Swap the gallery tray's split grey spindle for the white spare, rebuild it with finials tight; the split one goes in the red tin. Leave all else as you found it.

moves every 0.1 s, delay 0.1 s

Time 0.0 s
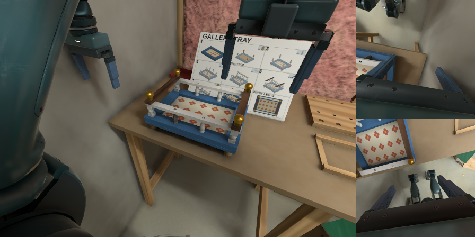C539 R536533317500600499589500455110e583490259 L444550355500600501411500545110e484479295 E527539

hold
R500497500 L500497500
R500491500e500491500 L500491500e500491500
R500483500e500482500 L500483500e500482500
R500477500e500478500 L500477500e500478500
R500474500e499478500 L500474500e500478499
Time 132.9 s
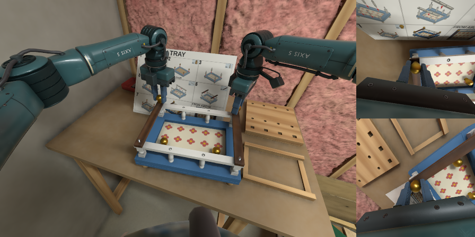C541 R550585357500600499425500434026e591523294 L484582373502600501574500433025e431535317 E507541

R500500500500558500500 L499500501501558500500
R500500500500558499500 L499500500501558500500
R500500500500559499500 L500500500501559501500
R500500500500559500500 L500500501501558501500
R500500500500558500500 L500500501501558500500
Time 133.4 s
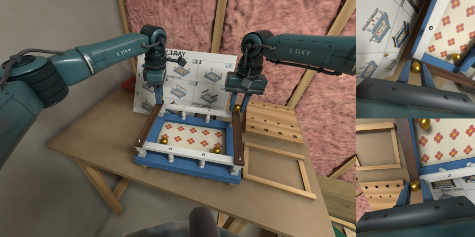C541 R550584357500600500408500539026e590520294 L483582373501600501472502404025e431535317 E507541

R500500500500558500500 L500500501501558500500
R500500500499559500500e495491500 L501500500501559500500
R500500500499558500500 L501500500500558500500
R500500500500558500500 L500500500500559500500
R500500500500558500500 L500500500501558500500
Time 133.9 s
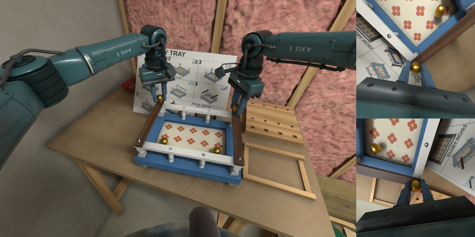C541 R550584357500600500494500600026e588516293 L483582373502600501402502482025e431535317 E507541

R500500500499550500510 L500500500501550501510
R500500500499509500507 L500500500500509501507
R500500500500465500500 L500500500499465500500
R500501500500445500500 L500500500500445499500
R500500500500442500500 L500500500500442499500
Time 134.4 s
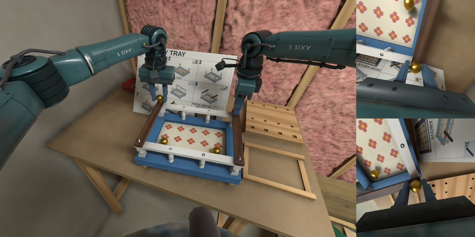C541 R550585357500600500509500600033e588517294 L483582373501600501400501498032e431535317 E507541

R500500500501442500500 L500500500500442500500
R500500500501441500500 L500500500499441500500
R501500500500442500500e502504500 L500500500500441499500
R500500500500442500500 L500500500500441499500
R500500500500441500500 L500500500500441500500
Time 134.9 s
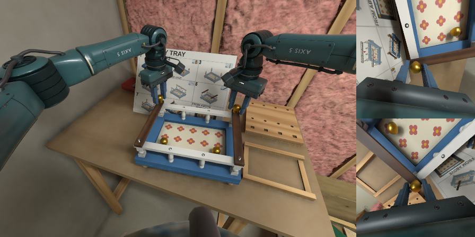C541 R550585357500600500421500562033e589519294 L483582373502600502448502414032e431535317 E507541

R500500500500441500500 L501500500499441500500
R501500500501442500500 L500500500500441499500
R500500500501442500500 L500500500500441499500e499496500
R500500500500442500500 L500500500500442500500
R500500500500442500500e500502501 L500500500500442500500
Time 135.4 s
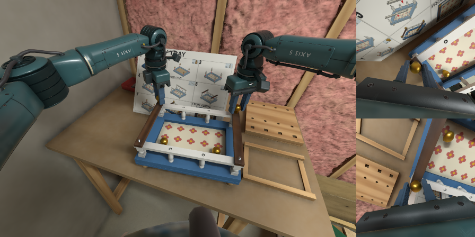C541 R550584357500600500416500446033e591523294 L484582373502600502564500423032e431534317 E507541

R500500500500442500500 L500500500500442499500
R500500500500442500500 L499500500499441499500
R500501500500442500500 L500500500499441500500
R500500500500442500500 L501500500500441500500
R500500500500441500500 L500500500500441500500
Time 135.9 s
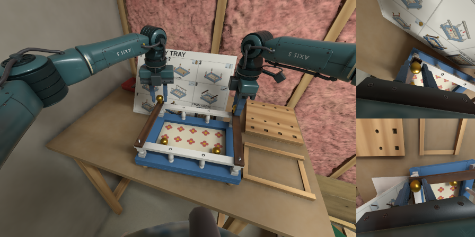C541 R550585357500600500511500401033e591526294 L484583373501600501597498525032e431534317 E507541

R500500500500446500500 L499500500500446499500
R500500500500466500500 L500500500500466500500
R500500500 L500500500500488500500
hold
R500500500500500500500
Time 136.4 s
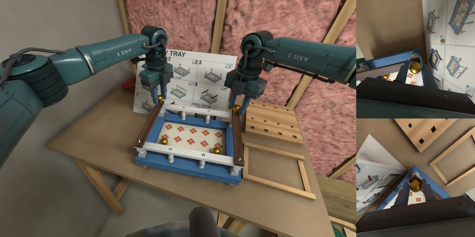C541 R550585357500600499568500426033e592527294 L483583373501600502563498578032e431534317 E507541

hold
R500500500500504500488 L500500500500504500488
R500500500500525500500e499496500 L500500500500525500500
R500500500500547500500 L500500500500547500500
R500500500500557500500 L500500500500557501500
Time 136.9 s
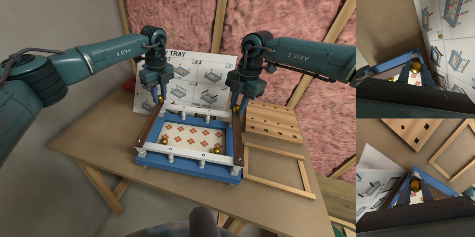C541 R550585357500600499537499407026e591526294 L483583373502600502587497549025e431534317 E507541

R500500500500558500500 L500500500500558501500
R500500500500558500494e499494499 L500500500500558501494
R500500500500559500500 L500500500501558500500
R500500500500559500500 L499500500501559500500
R500500500500558500500 L499500500500558501500
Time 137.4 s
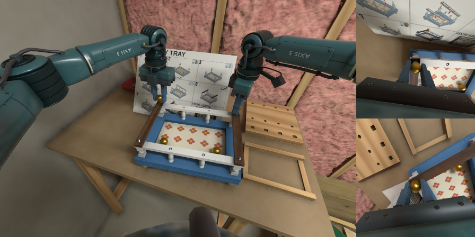C541 R550585357500600500441500419025e591524294 L484582373502600502588499453025e431534317 E507541

R500500500500558500500 L500500500500558501500
R500500500500558500500e497493501 L500500501501558501500
R500500500500559500500 L500500501501559500500
R500500500500558500500 L500500501501559500500
R500500500499558500500 L500500500501558500500
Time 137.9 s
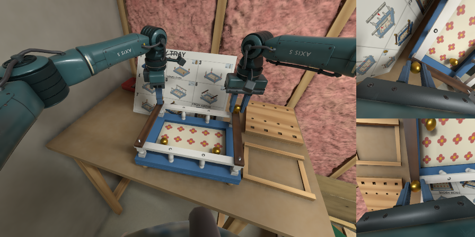C541 R550585357500600500402500517025e590521294 L484583373502600501497501400025e431535317 E507541

R500500500499559500500 L500500500501559501500
R500500500500559500500 L500500501501559501500
R500500500500558500500e496490499 L500500501501558500500
R500500500499558500500 L500500500500558500500
R499500500499559500500 L500500500500559500500
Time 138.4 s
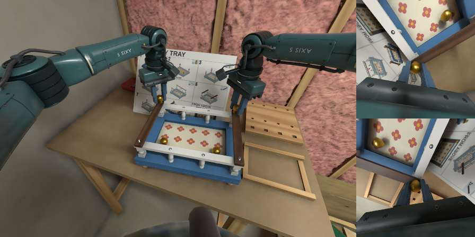C541 R550585357500600500472500596025e589518293 L483583373501600502409502459025e431535317 E507541

R500500500500558500500 L500500500500559500500
R500500500500550500510 L500500500501550500510
R500500500500509500507 L500500500500509500507
R500500500500465500500 L500500500500465500500
R500501499500445499500 L501500500500445500500
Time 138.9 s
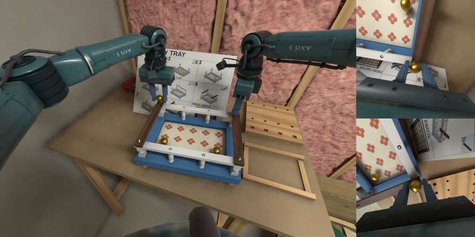C541 R550585357500600500520500598032e588516293 L484583373502600502400502506032e431535317 E507541

R500500500500442500500 L500500500500442500500
R500500500500441500500 L500500500499441500500
R501500500500441500500 L500500500499441499500
R500500500500442500500 L500501500500442499500
R500500500500442500500e501503500 L499501500500442500500
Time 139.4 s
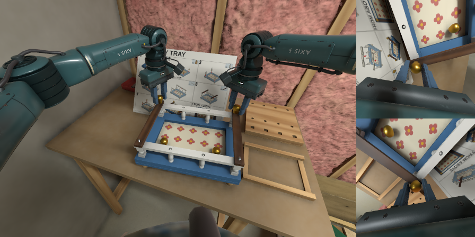C541 R550585357500600499421500561032e590520294 L483583373502600502451502413032e431535317 E507541

R500500500501441500500 L500500500500441500500
R500500500501441500500 L500499500500441500500
R500500500500441500500 L500499500500441499500
R500500500500441500500 L500500500500441499500
R500500501500441500500 L500501500499442500500
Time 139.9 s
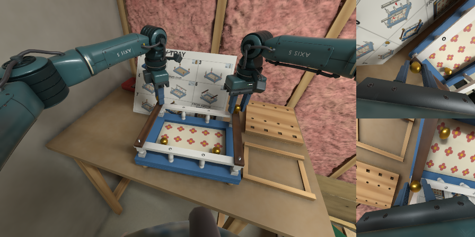C541 R550585357500600500406500465032e591522294 L483583373502600502547501412032e431535317 E507541

R501500500500441500500 L500500500499442500500
R500500500500442500500 L500500500500441500500
R500500500500442500500e501501499 L500500500500441500500
R500500500500442500500 L500500500500442499500
R500500500500441500500 L500500500500442499500e500496501
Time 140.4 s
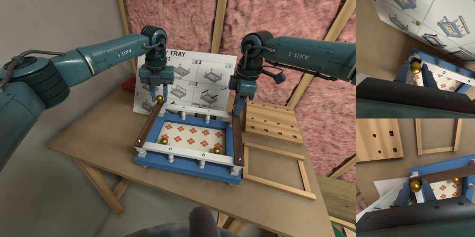C541 R550585357500600499501499400032e591525294 L483583373502600501599498515032e431535317 E507541

R500500500500441500500 L500500500500441500500
R500500500500450500486 L500500500500450500486
R500500500500491500500 L500500500500492500500
R500500500500535500500 L500500500500535500500
R500501500500555500500 L500500500500554500500
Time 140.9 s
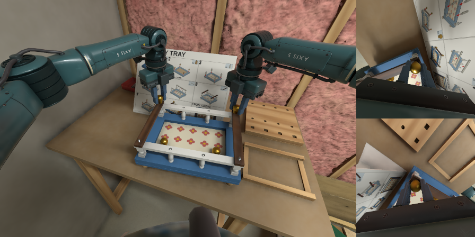C541 R550585357500600499539499408025e591526294 L483583373502600502586498551025e431535317 E507541

R500501500500558500500e499494499 L500500500500558501500
R500500500500558500500 L500500500500558501500
R500500500500559500490 L500500500500559501490
R500501500500558500500 L499500500500558500500
R500501500500558500500 L499500500501558500500
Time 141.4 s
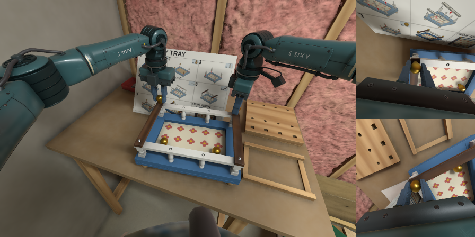C541 R550585357500600500434500425025e591524294 L484583373502600501583499445025e431535317 E507541

R500501500500558500500 L499500500501558501500
R500501500500558500500e498493500 L500500501501558501500
R500501500500558500500 L500500501501558501500
R500501500500558500500 L500500501501559500500
R500501500499558500500 L500500501501559500500
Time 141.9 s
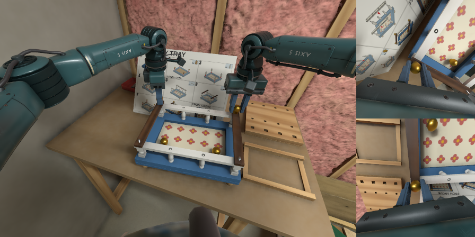C541 R550585357500600500403500525025e590521294 L484583373502600501487501401025e431535317 E507541

R500501500499559500500 L500500501501559500500
R500501500500559500500 L500500501502558500500
R500501500500559500500e496492500 L500500501502558500500
R500501500499558500500 L500500501501558500500
R500501500499558500500 L500500501500559500500
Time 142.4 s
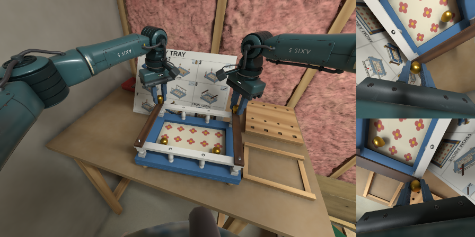C541 R550585357500600500470500595025e589518294 L483583373501600502410502457025e431535317 E507541

R500501500499559500500 L500500501500559500500
R500501499500556500500 L500500500500555500500
R500501500500535500500 L500500499500535500500
L500500499500513500500
R500500500500503500500
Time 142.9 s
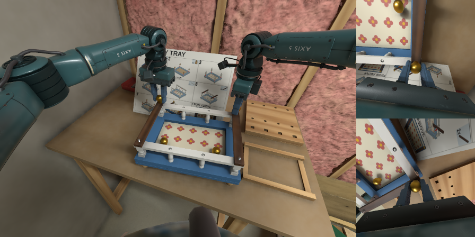C541 R550585357500600500551500586025e588515293 L483583373502600502408501540025e431535317 E507541

hold
hold
R500500500500501500510 L500500500500501500510
R500500500500501500509
hold
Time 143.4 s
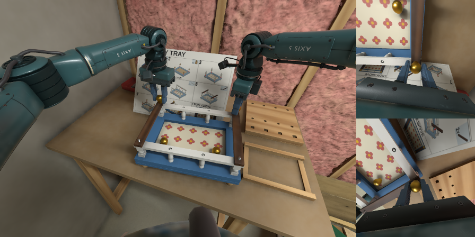C541 R550585357500600500552500585034e588515293 L484583373502600502409501541035e431535317 E507541

hold
R500498500 L500498500
R500487500 L500489500
R499477499500497500503 L500479499
R496476494500482500500 L501477494500498500503
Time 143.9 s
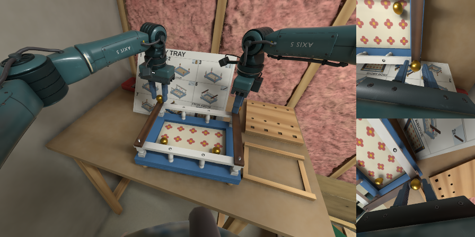C541 R550580357500600500551500586036e588513293 L483578373502600502409501541035e431533317 E507541

R492482488500466500500 L502481487500496500500
R486491479500456500500 L504489475500495500500
R481498472500452500500e510494492 L505498463500494500500
R477506466500450500500e509496493 L506506458499494500500
R476512463500450500500 L507512458499495500500
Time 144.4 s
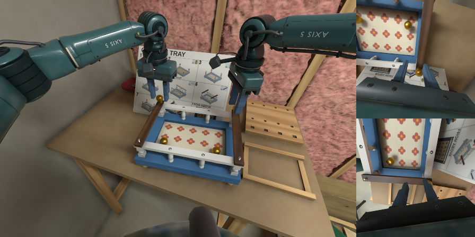C541 R541576344500600500473500596037e592510289 L486574357502600502405501532038e423531315 E507541

R476517463500451500500 L508517459499495500500
R477520465500451500500 L507521460499495500500
R482524471500450500500 L505526465499494500500
R486525480500454500500 L504528473499494500500
R492525489499468500500 L504526485
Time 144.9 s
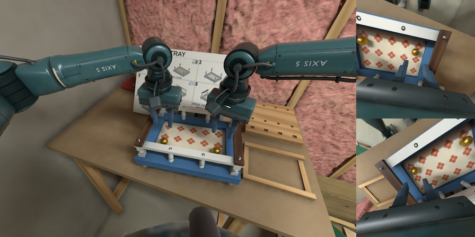C541 R531588327501600500406500535037e594515290 L489586338501600501402501522038e417537313 E507541

R497521496500484500500 L502521495e500505500
R500513499500494500500 L500512499e500501500
R500505500 L500504500e500501500
R500501500e499497500 Le499502500
hold
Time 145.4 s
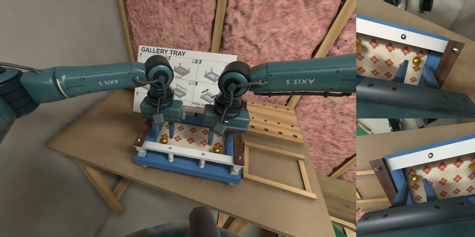C541 R530593326500600500402500520037e594519291 L489592336501600501402501521038e416539313 E507541

hold
L500501500500499500500
hold
R500500500
R500501500 L499501500
R500509500 L498508501
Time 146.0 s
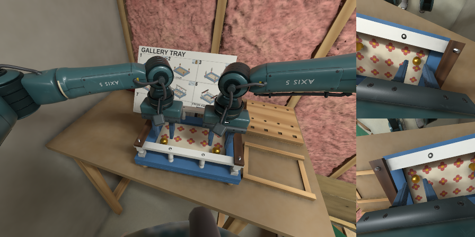C541 R530594326500600500402500521037e594518291 L489592336501600501402501521038e416539313 E507541

R500517501499501500500 L497516502500500501500
R500521501 L497521501
R500521500 L499521500
R500515500 L500515500
R500507500 L500507500
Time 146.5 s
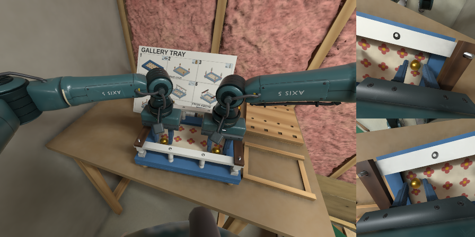C541 R530603326500600499402501521037e593523293 L488602337500600501402500520038e416544313 E507541

R500503500
hold
R500500500
R500499500500500500479 L500500500500501500478
hold
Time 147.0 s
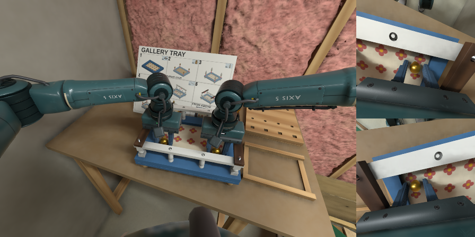C541 R530604326500600499402501521037e592524293 L488603337501600501402500521038e416544313 E507541

L500500500500500500500
hold
hold
hold
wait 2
R500486500 L500484500
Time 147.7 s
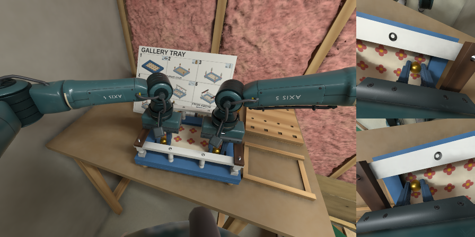C541 R530604326500600499402501521025e593524293 L488603337501600501402500521025e416544313 E507541

R500471499 L500468500
R502459495 L499457499
R505456490 L495453496
R509457483 L487455490
R512463477500497500500 L480461484500497500500
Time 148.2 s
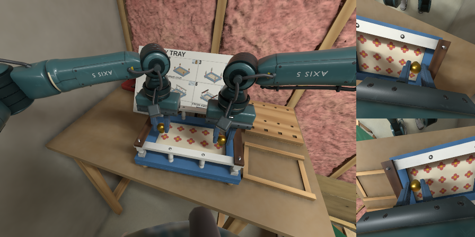C541 R531586323500600499402500521025e596516289 L487583335501600501402500521025e415536313 E507541

R510474481500481500500e513488485 L481473484500484500500
R506485488499464499500e509496492 L486485488499470500500
R504492492499455499500e506503497 L490492493499459500500
R504495493500451500500e507505497 L493495494499452500500
R504495493500449500500e507506497 L494496494500449500500
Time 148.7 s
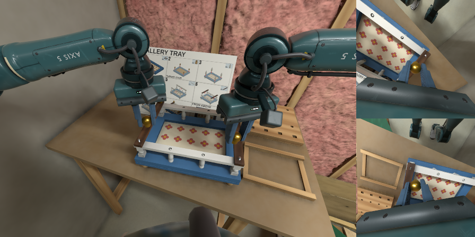C541 R536575315501600499410500457025e603512282 L478572328501600501408501462025e406530308 E507541

R504495493500449500500e506506497 L494497495500448500500e493492495
R503496494499450500500e506507498 L494498495500448500500
R503497494499450500500e506506498 L495498496500448500500
R503498494500449500500 L495499496500448500500
R503499495500449500500 L495500496500448500500
